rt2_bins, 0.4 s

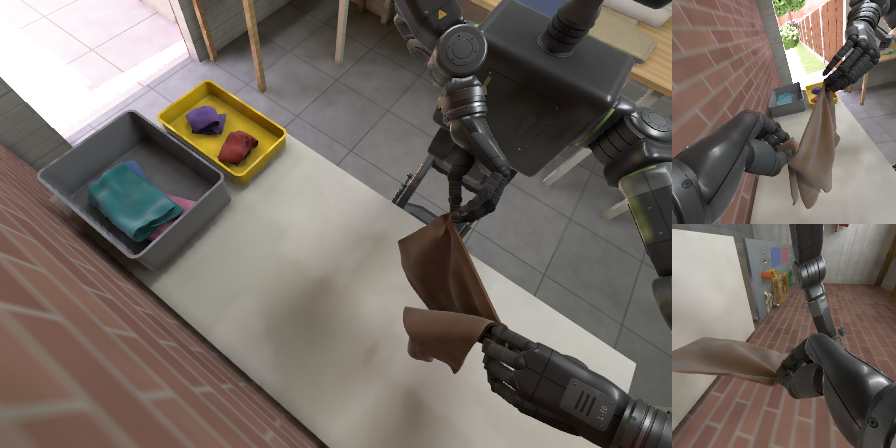R 397 24 455, 76 13 -63, -12 99 5, 0, tips 10 47 121, 19 53 125, 3 55 125, -12 50 122, -28 51 109. L 522 175 438, -31 -31 -90, -27 93 -24, 0, tips 16 -45 122, 23 -58 126, 3 -54 123, -12 -51 122, -27 -52 109. Base. Camera 714 -11 892, -38 -20 -90, -60 80 7

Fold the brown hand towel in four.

0 139 129 150 130 155 111 255 128 128 128 128 128 128 128 128 128 128 128 128 128 128 128 124 126 115 127 141 137 255 128 128 128 128 128 128 128 128 128 128 128 128 128 128 128 128 128 128
